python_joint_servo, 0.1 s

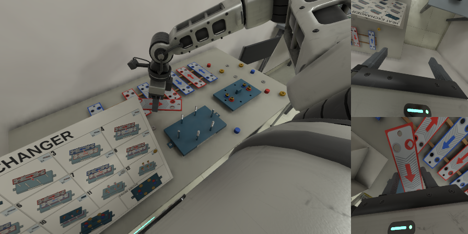R joints 105 49 -125 106 -87 55 2, 449 -208 940, 11 14 -98, 79 -61 0, 57. L joints -21 141 38 65 132 -113 10, 411 368 1352, 0 0 -100, 0 100 0, 110. Torso joints 468. Base. Head -36 52. Camera 101 -44 1334, 50 -36 -79, -59 -81 0
right.servo_j([1.834, 0.855, -2.174, 1.856, -1.519, 0.959, 0.029])
right.gripper.move(0.057)
left.servo_j([-0.373, 2.460, 0.671, 1.126, 2.305, -1.964, 0.180])
left.gripper.move(0.110)
torso.move(0.468)
base.move(0.000, 0.000, 0.000)
head.move(-0.630, 0.909)

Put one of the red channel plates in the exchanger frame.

right.servo_j([1.829, 1.093, -2.155, 2.009, -1.553, 1.038, -0.312])
right.gripper.move(0.047)
left.servo_j([-0.372, 2.460, 0.671, 1.126, 2.305, -1.964, 0.180])
